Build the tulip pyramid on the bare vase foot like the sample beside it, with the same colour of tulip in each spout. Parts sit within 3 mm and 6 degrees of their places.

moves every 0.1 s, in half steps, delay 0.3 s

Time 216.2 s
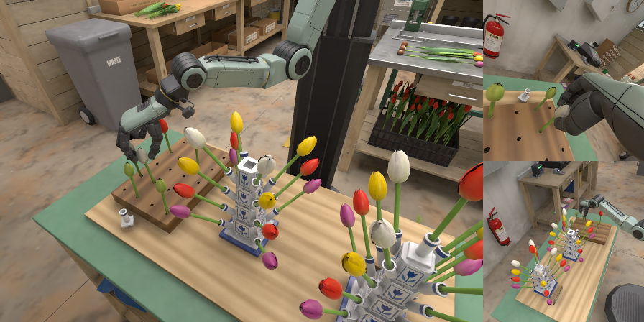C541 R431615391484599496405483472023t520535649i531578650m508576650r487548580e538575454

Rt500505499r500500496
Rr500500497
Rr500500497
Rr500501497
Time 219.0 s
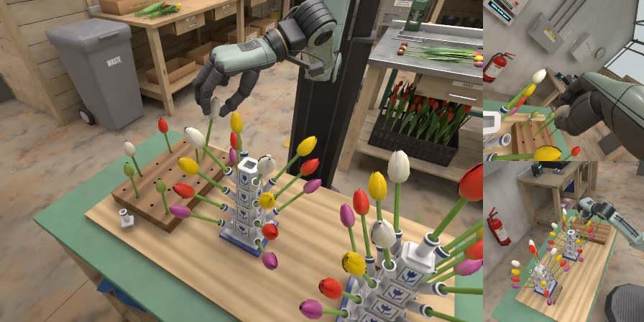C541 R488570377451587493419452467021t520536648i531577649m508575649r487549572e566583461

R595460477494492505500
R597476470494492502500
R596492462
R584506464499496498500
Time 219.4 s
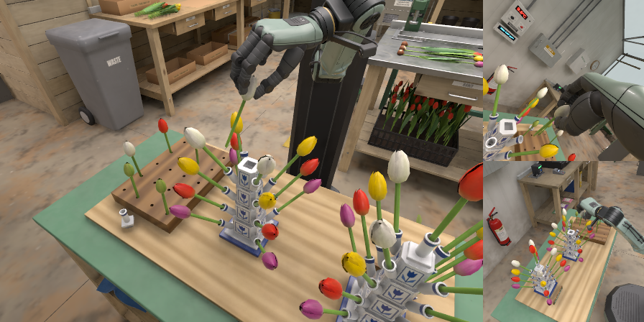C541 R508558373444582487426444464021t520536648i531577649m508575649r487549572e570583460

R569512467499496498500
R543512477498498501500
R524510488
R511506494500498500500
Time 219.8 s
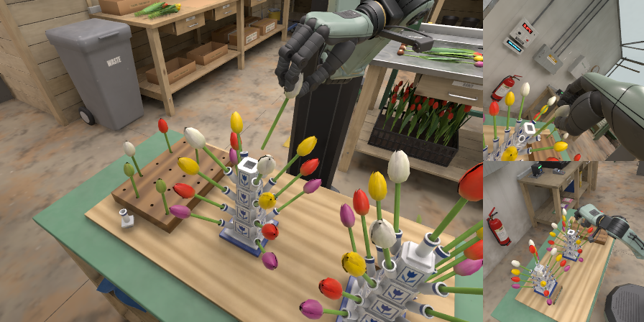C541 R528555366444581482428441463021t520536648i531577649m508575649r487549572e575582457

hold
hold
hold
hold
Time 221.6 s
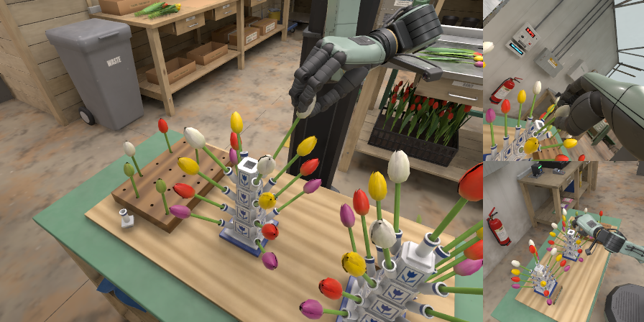C541 R532563362439577481432437462020t519536648i531577649m508575649r487550571e575583461

hold
hold
hold
R497506500500500503500
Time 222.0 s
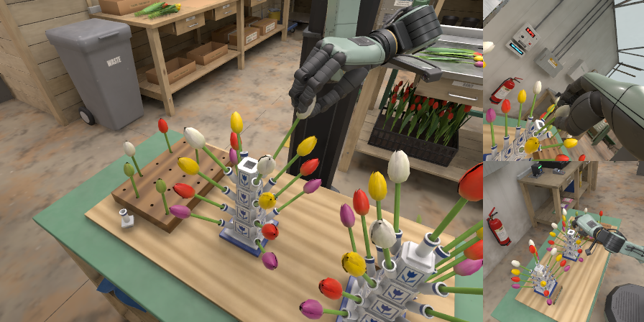C541 R532563362439577481432437462020t519536648i531577649m508575649r487550571e575583461

R496514498
R494522499500500503500
R494524499
R494522499500500503500
R493518498
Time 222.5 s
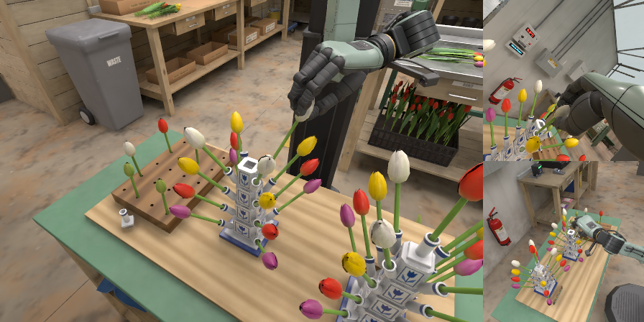C541 R531565362438576481433436463020t519536648i531577649m508575649r487550571e575583462

R496512498498500501500
R497508500498500501500t500503499m500498499
Rt500501500m500499500
Rt500499500i500501500m500501500
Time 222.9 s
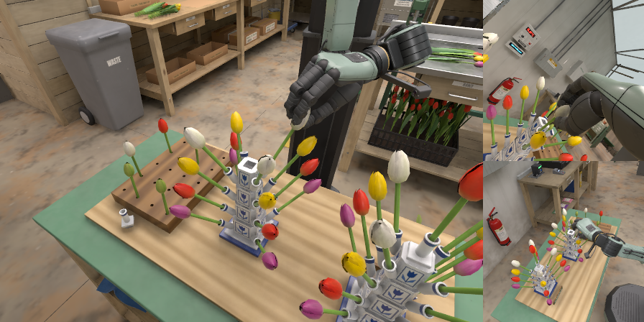C541 R530570362437575481434435463020t519536648i531577649m508575649r487550571e575584464

hold
Rt500499500i500502500m500501500
Rt500499500m500501500
Rt500497500i500503500m500503500
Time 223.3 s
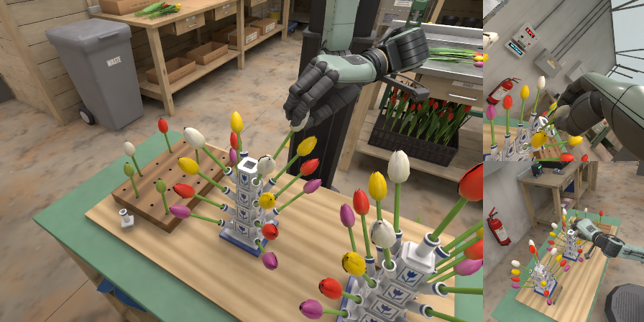C541 R530570362436575481434434463022t519535648i531577649m508576649r487550571e574584465

Rt500495500i500505500m500507500r500499503
Rt500495500r500499505
Rr500499506
Rr500499505
Rr500499504
Rt501499500
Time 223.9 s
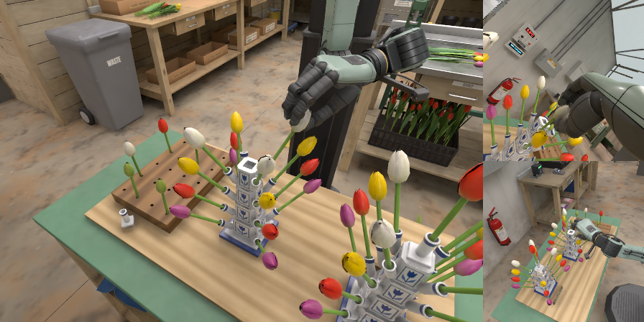C541 R530570362436575481434434463033t519531648i531583649m508582649r487549573e574584465

hold
hold
R507492502t500497500i500503500m500503500
R514482504
R524468507
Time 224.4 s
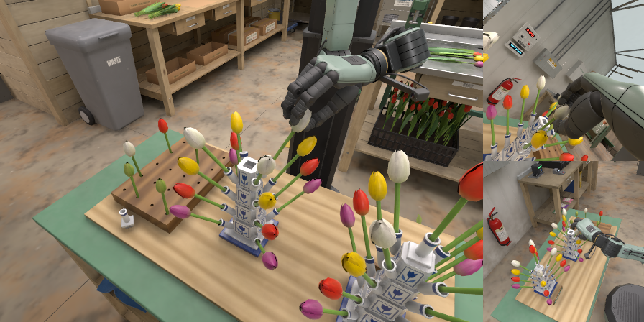C541 R530570362436575481434434463036t520529648i531583649m508583649r487548579e574584465

R528460508
R513470515503498495500
R491484523505496491500
R458496537508496488500
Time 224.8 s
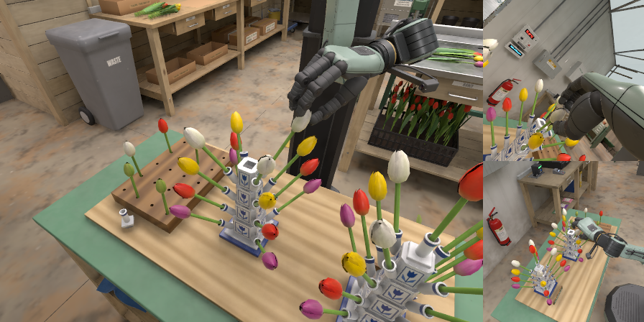C541 R533565363436575481434434463041t519526648i531586649m508586650r487548579e575584464

R436504548510496484500
R423508551512494483500
R419508546511494485500
R421510539510494487500
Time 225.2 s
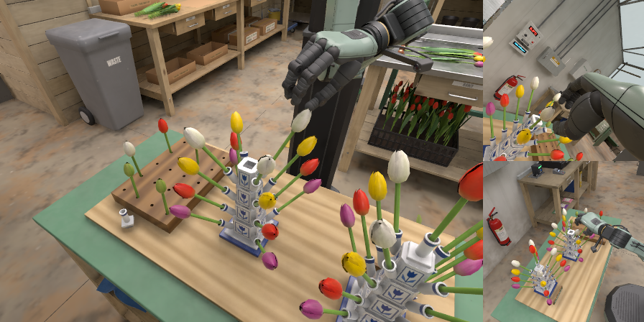C541 R529563369443580483431442458041t519526648i531586649m508586650r487548579e574584465

R422512531511492488500
R419510525510490490500
R417512522510490490500
R417514519510490490500
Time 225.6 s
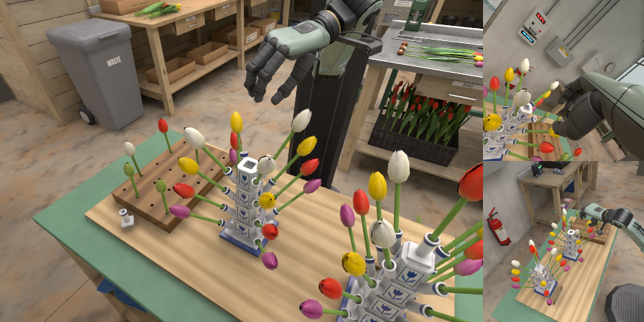C541 R512566379454588487427454450041t519526648i531586649m508586650r487548579e572584469

R415516516508490488500
R409518512508488488500
R405522511508488488500
R400526510508486488500
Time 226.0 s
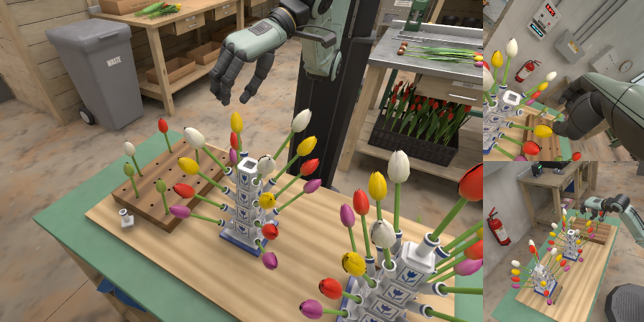C541 R494569384463592491428465440041t519526648i531586649m508586650r487548579e567584466

R395530508508486488500
R394532510507486486500
R397536510507486486500
R398540511505488488500
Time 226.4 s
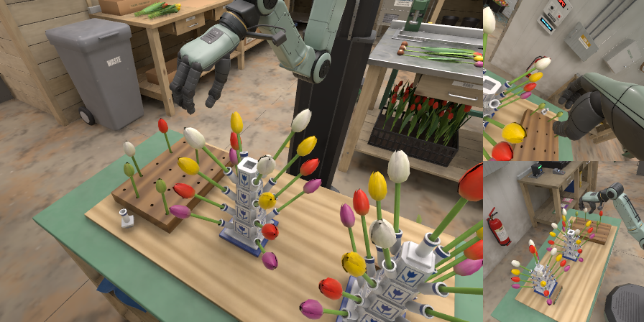C541 R473574386473596494432477431041t519526648i531586649m508586650r487548579e555581460

R399544513505490488500
R401546514504492486500
R403548518503492487500
R408552521502494490500
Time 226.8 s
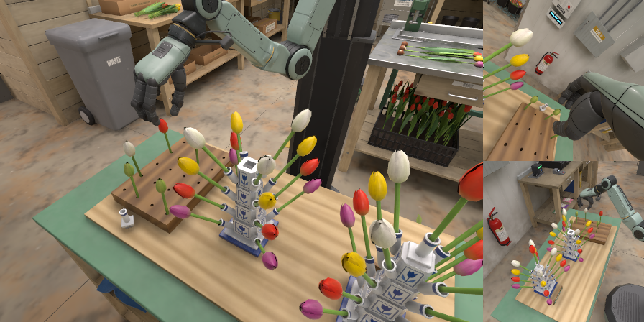C541 R450583388485599497437488423041t519526648i531586649m508586650r487548579e538576455

R417552522502494490500
R427550524504496489500
R437546524504498489500
R459534516504498492500
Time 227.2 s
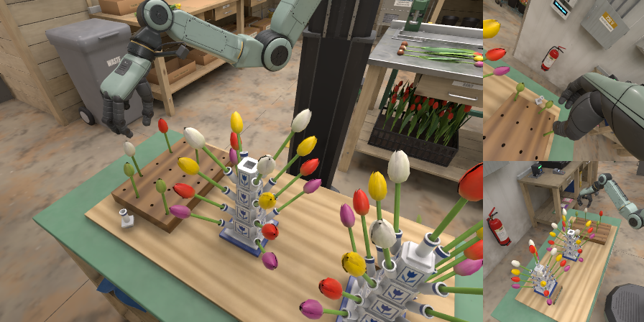C541 R430594393495600499441496419041t519526648i531586649m508586650r487548579e522568454

R481520508502498496500
R493510501502498499500
hold
hold
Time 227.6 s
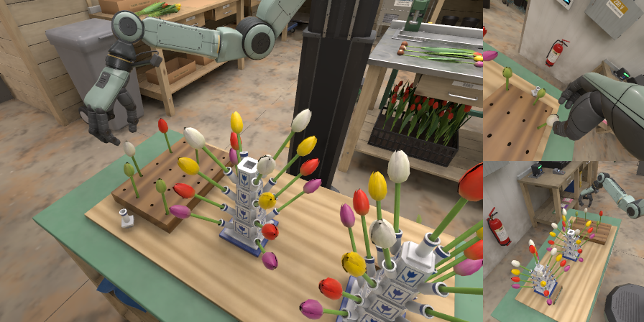C541 R418602397503600501443503418041t519526648i531586649m508586650r487548579e509559454

R500502500
hold
hold
hold
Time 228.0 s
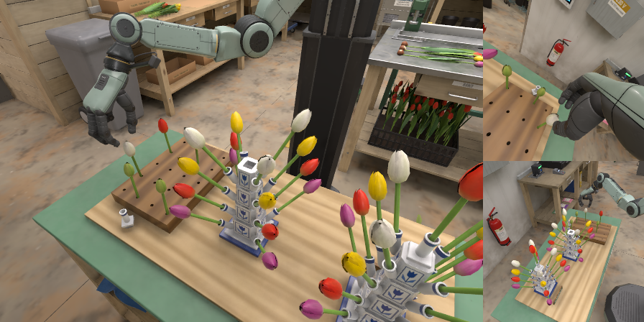C541 R418603398504600502444503417041t519526648i531586649m508586650r487548579e508558454

R503508500
R507520502
R508530504498500501500
R505536503t500501500m500499500
R504538502498500501500t500504500i500496500m500496500
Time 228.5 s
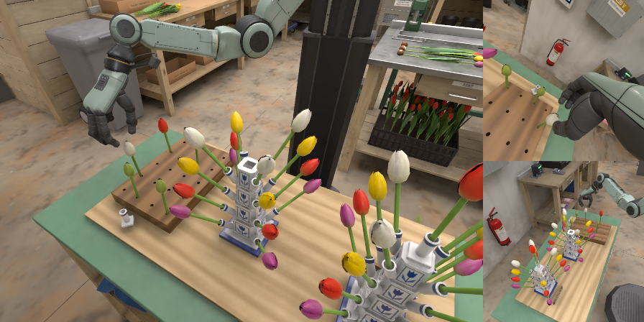C541 R418604398503600502444503417041t519526648i531586649m508586650r487548579e508558454

R503534500
R501526502m500497500
R500518500i500501500m500499500
R500508500t500504500i499500500m500499500r500501497
